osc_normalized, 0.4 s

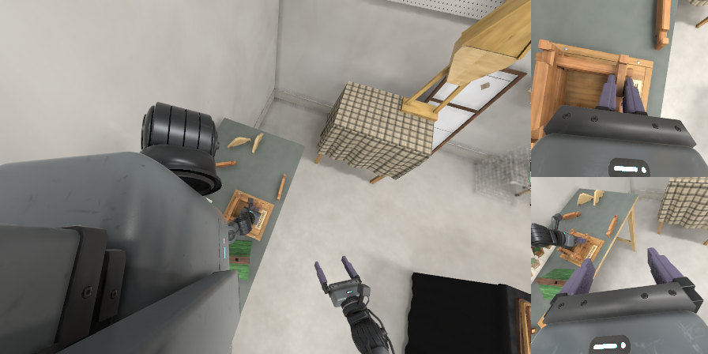R 396 -29 334, -8 81 -58, 100 6 -5, 94. L 134 250 82, 27 47 -84, 87 -49 0, 17. Base. Camera 166 56 1044, 4 36 -93, 99 -11 0

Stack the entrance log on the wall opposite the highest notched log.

[0.000, 0.000, 0.000, 0.000, 0.000, 0.000, -1.00, 0.000, 0.000, -0.009, 0.014, -0.001, 0.001, 1.00, 0.000, 0.000, 0.000]
